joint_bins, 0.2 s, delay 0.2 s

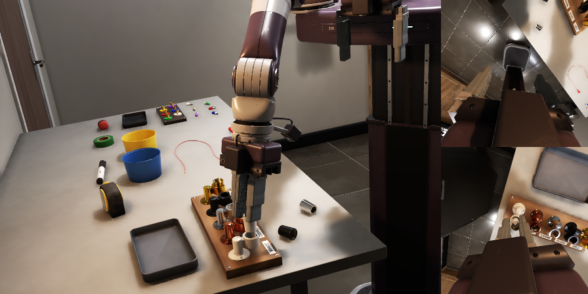R joints -18 82 11 31 -9 43 32, 647 -21 995, 25 -3 -97, -13 -99 0, 22. L joints -22 15 9 127 0 29 22, 342 78 1197, 0 0 -100, 0 -100 0, 94. Torso joints 935. Camera 1222 435 1394, -71 -61 -35, -61 78 -13

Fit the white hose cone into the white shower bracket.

128 139 123 121 128 129 128 0 128 128 128 128 128 128 128 255 128
